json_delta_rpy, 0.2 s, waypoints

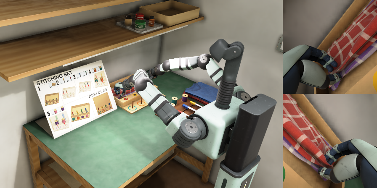R 711 -113 40, 19 2 -98, 98 8 19, 13, tips 13 27 104, 20 52 105, 6 52 105, -8 34 56. L 696 82 38, 19 2 -98, -98 -8 -19, 13, tips 12 -27 104, 20 -52 105, 5 -52 105, -8 -34 56. Base. Camera -497 1061 976, 61 -60 -51, -66 -74 7

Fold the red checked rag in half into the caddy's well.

{"right": {"position": {"x": -7.1, "y": -0.4, "z": 8.0}, "grip": 0.22, "thumb": {"thumb_x": 0.0, "thumb_y": -2.5, "thumb_z": 0.0}, "index": {"index_x": 0.0, "index_y": 3.0, "index_z": 0.0}, "middle": {"middle_x": 0.0, "middle_y": 3.0, "middle_z": 0.0}, "ring": {"ring_x": 0.0, "ring_y": -0.4, "ring_z": 0.3}}, "left": {"position": {"x": -7.1, "y": -0.6, "z": 8.0}, "grip": 0.22, "thumb": {"thumb_x": 0.0, "thumb_y": 3.0, "thumb_z": 0.0}, "index": {"index_x": 0.0, "index_y": -3.0, "index_z": 0.0}, "middle": {"middle_x": 0.0, "middle_y": -3.0, "middle_z": 0.0}, "ring": {"ring_x": 0.0, "ring_y": 0.0, "ring_z": 0.1}}}
